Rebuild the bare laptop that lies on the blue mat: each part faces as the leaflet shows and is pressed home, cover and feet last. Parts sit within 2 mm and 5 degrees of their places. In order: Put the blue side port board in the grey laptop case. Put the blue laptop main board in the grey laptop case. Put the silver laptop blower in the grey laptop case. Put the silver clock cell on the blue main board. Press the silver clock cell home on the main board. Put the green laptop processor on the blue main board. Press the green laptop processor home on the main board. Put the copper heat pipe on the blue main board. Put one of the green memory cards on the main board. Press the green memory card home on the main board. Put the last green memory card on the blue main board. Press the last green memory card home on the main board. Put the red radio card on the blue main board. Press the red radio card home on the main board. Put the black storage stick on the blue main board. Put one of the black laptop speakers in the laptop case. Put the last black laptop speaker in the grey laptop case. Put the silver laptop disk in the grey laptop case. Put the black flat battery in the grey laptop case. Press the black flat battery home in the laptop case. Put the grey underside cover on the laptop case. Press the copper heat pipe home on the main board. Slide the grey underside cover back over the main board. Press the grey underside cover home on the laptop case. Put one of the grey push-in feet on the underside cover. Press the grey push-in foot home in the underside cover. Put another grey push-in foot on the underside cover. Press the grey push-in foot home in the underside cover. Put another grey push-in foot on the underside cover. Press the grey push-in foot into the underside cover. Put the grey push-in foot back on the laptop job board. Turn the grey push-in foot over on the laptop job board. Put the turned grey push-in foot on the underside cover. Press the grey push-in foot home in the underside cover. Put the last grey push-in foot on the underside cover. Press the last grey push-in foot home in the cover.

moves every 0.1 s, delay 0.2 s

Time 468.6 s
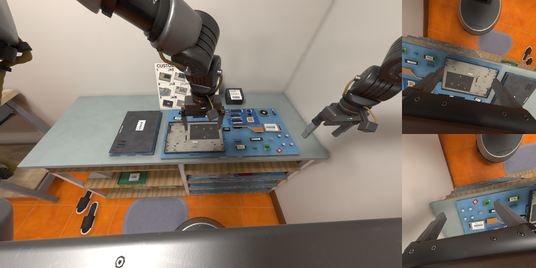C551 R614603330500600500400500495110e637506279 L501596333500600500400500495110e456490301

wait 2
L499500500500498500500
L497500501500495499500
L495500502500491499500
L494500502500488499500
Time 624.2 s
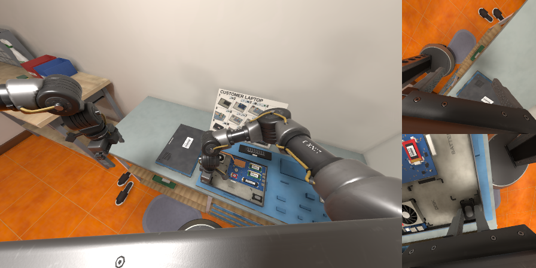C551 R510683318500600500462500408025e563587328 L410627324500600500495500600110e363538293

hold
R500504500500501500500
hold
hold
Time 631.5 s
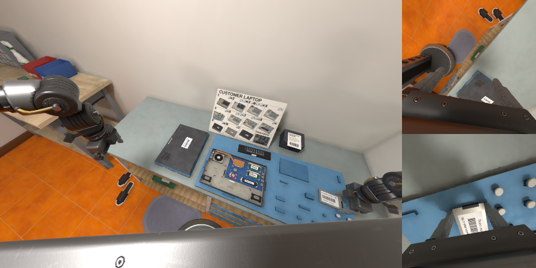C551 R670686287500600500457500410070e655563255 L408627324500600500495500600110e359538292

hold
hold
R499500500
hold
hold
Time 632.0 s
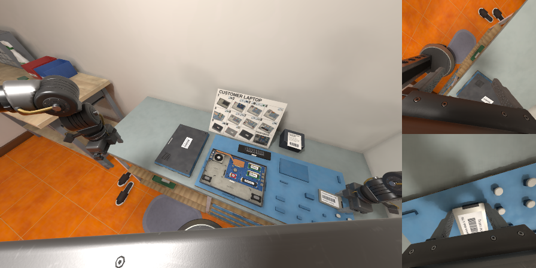C551 R670686287500600500457500410069e655563255 L408627324500600500495500600110e359538292

R499494500
R498488500
R496478501
R493472502
R488473503
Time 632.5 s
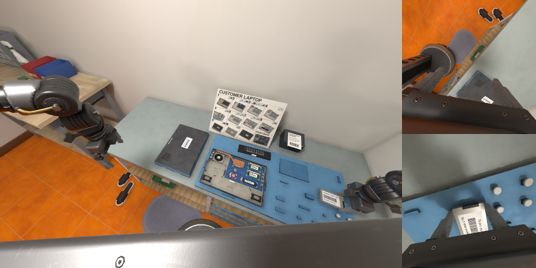C551 R670683287500600500457500410069e655562254 L408627324500600500495500600110e359538292

R481480505
R474490507
R469497509500499500500
R462500512
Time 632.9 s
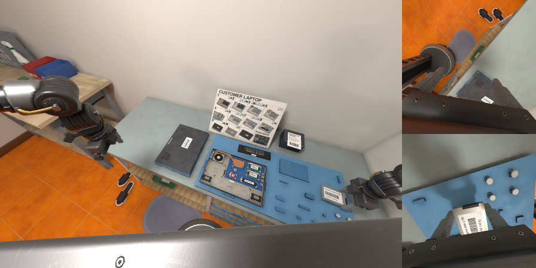C551 R665674289501600500457500410069e656557248 L407627324500600500495500600110e359538292

R456500513500499501500
R450500514
R444500517
R439500518499499500500e494509533
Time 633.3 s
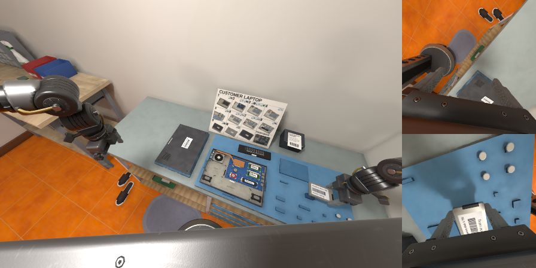C551 R650673293500600500458500409069e656558251 L408627324500600500495500600110e359538292

R436499519e491509539
R434499520500499500500e487509545
R434500518e484514544
R435500518e479514548
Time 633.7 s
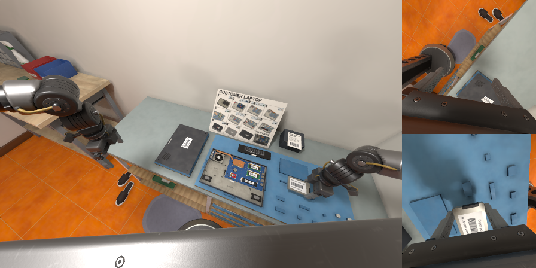C551 R626673301500600500459500409069e653561263 L408627324500600500495500600110e359538292

R435500518500499501500
R435499519
R435500519
R435500520500499500500
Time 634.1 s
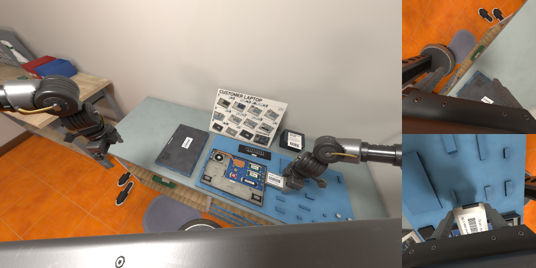C551 R601673308500600500460500409069e646567283 L408627324500600500495500600110e360538292

R436500519
R435499519e450510546
R435500518e446508543
R438500518500499500500e447505537
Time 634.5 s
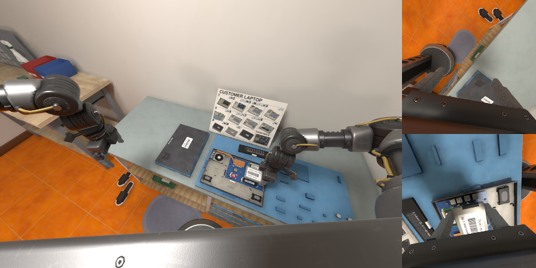C551 R575673316500600500460500408069e629573304 L409627324500600500495500600110e360538292

R440499517e448507530
R447499516e454505523
R453500514
R460501512
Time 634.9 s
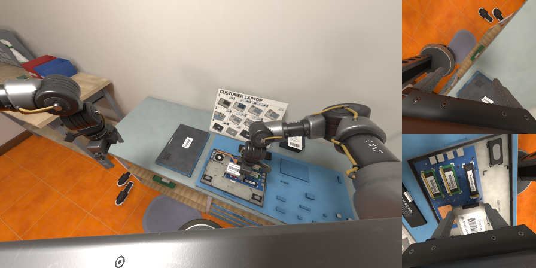C551 R552673323500600500461500408069e607576320 L409627324500600500495500600110e361538292

R467502510500499501500
R473503508
R478504506
R485506504
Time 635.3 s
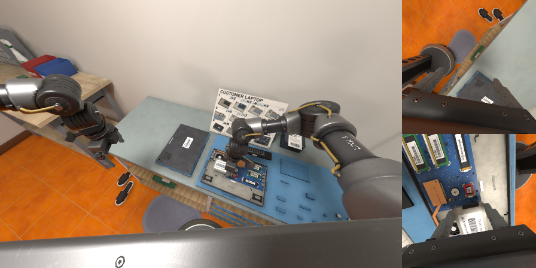C551 R537674328500600500462499408069e593578327 L410627324500600500495500600110e363538293

R490508503
R495509501
R498508500
R499506500
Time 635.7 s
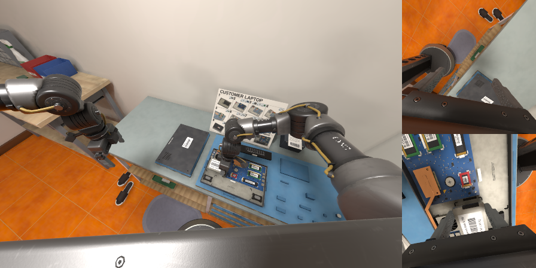C551 R531677330499600500462499408069e586580328 L410627324500600500495500600110e362537293

R499504500
R499502500
R499501500
hold
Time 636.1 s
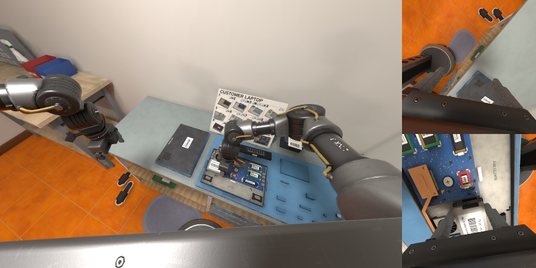C551 R531679330499600500462500408069e585582327 L410627324500600500495500600110e362537293

hold
R499500500
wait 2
R499504500500500499500
R499509500
R499510500
R499507500
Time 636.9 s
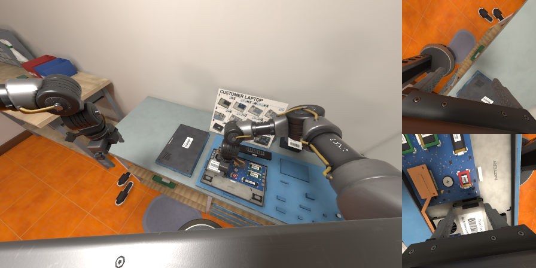C551 R531680330500600500462500408069e585583327 L410627324500600500495500600110e362538293

R499506500
R499506500
R500504500
hold
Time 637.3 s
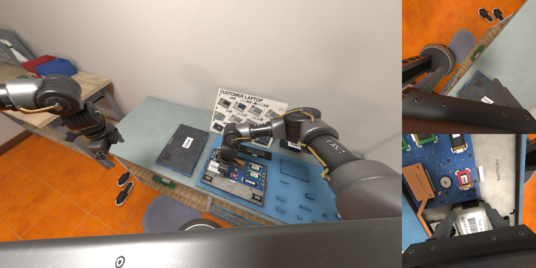C551 R531683330500600500462500408069e584585326 L410627324500600500495500600110e362538293

hold
R499501500
R498500500500500500510
R498500500500500500506
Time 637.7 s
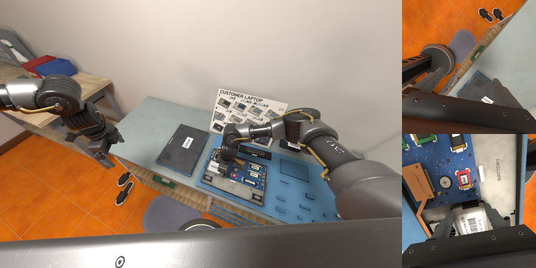C551 R531684330500600500462500408069e584585327 L410627324500600500495500600110e362538293

hold
hold
hold
hold
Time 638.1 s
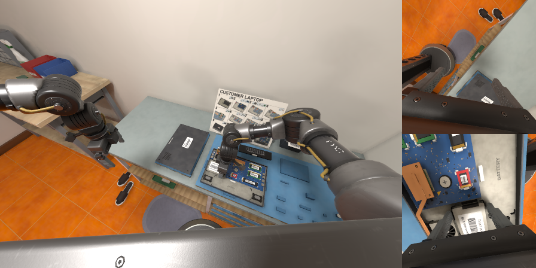C551 R531683330500600500462500408079e583585326 L410627324500600500495500600110e362537293

R500499500
R500494500
R500489501
R502481502e506484504
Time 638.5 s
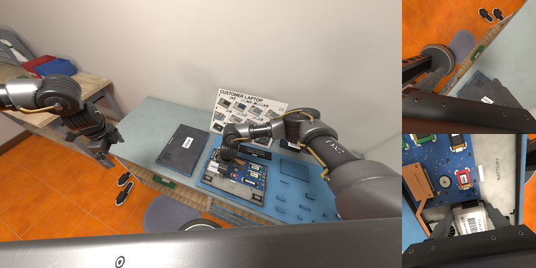C551 R531683330500600500462500408075e584585326 L410627324500600500495500600110e362538293

R506476504e509481504
R511479506500499500500e514482502
R515487509499499501497e517488499
R522495512e521490497
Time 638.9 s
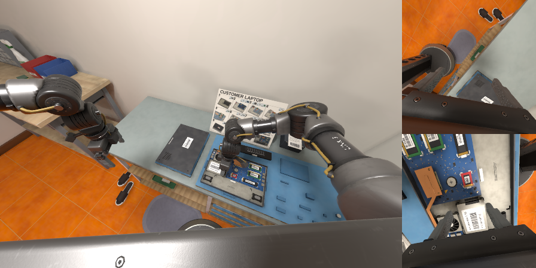C551 R533676331500600500462500408075e586580328 L410627324500600500495500600110e362538293

R526498516499499501500e523493495
R532500518499498500500
R536500522499498500500
R542500525
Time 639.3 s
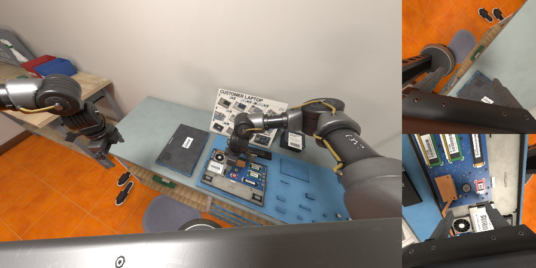C551 R542673336499600499464498407072e593576327 L410627324500600500495500600110e362537293

R545500527499499501496
R547500527499499501500
R545500526499498501495e520491492
R542500524
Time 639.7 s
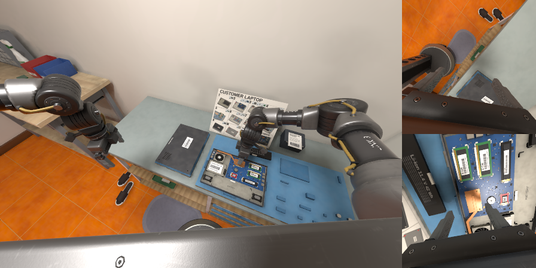C551 R559673346498600497465497406072e604573323 L409627324500600500495500600110e362538293

R537500522499499500500
R531501518
R526501516500499500500
R521503513
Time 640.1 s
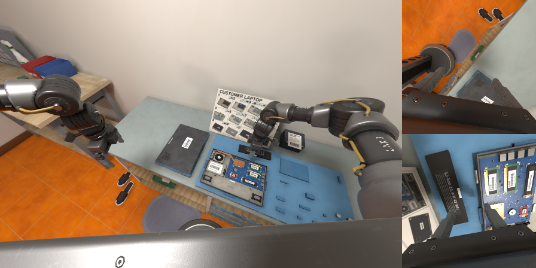C551 R575673355497600495467495406067e609570320 L409627324500600500495500600110e361538293

R516505509
R511507506
R506508504
R502508502
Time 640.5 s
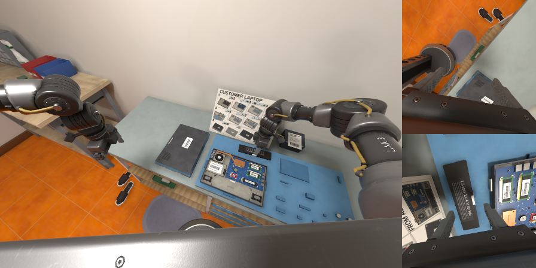C551 R584675360497600495468495405067e611571320 L409627324500600500495500600110e361538292

R500508501
R499506500
R498504500
R499503500
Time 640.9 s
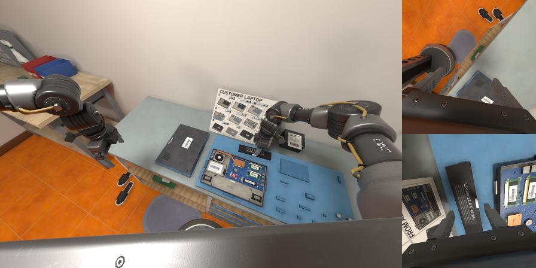C551 R585678360497600496468495405067e610573320 L409627324500600500495500600110e361538292

R499502500
hold
hold
hold
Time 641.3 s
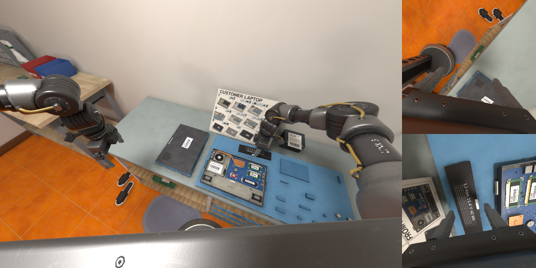C551 R585679360497600496468495405067e609574320 L409627324500600500495500600110e361538293

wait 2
R500507501499501498497
R500514502499501497500
R499517501499501498497
R499515500500501499500
R499509500
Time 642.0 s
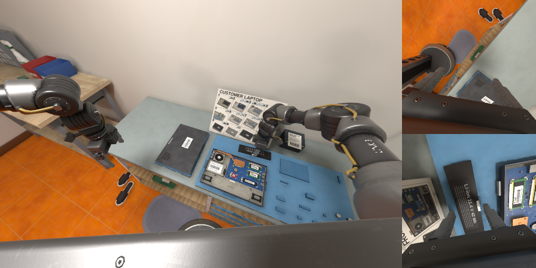C551 R585683361499600495467495406062e606575321 L409627324500600500495500600110e361538293

hold
hold
R500500499500500500494
hold
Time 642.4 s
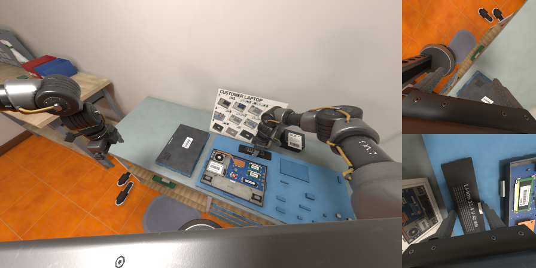C551 R585686361500600495466495406062e605578321 L409627324500600500495500600110e361538293

hold
R499500500500500499491
hold
hold
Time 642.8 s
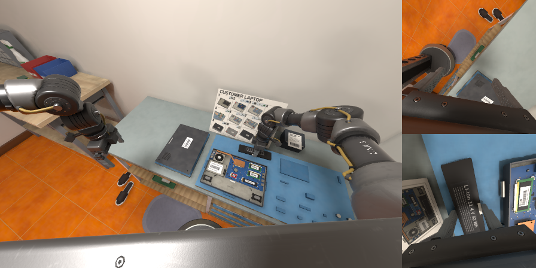C551 R585686361500600495466495406056e605578321 L409627324500600500495500600110e361538293

R499500500500500500500
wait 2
R499495500
R499489500
R498478499500497500500
R497471497500492500500e512477499
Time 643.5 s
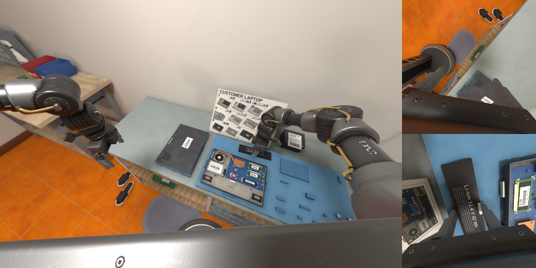C551 R585685361500600495466495406056e605578321 L409627324500600500495500600110e361538292

R494473495501485501500e512477499
R492480492500478501500e508482500
R490490488500470501500e506488499
R487496486500464501500e504491499
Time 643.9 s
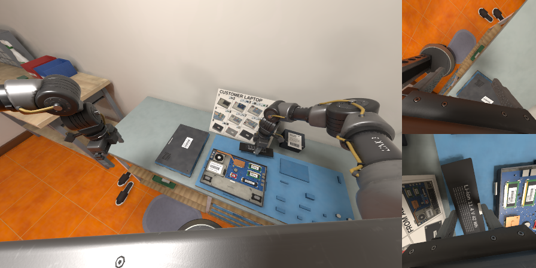C551 R584676360500600496477496403056e609570321 L409627324500600500495500600110e361538292

R484500482500460502500e503492499
R482500480500460502500e502493500
R480499477501459502500e501492501
R478499473501458502500
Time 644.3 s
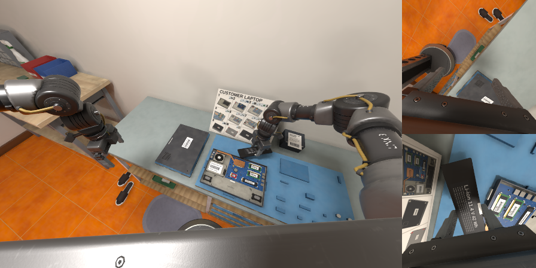C551 R580674354500600496524496403056e610566321 L409627324500600500495500600110e361538292

R476499472501459502500
R475500470500459501500e499505500
R473499470500459501500
R474499470500458501500
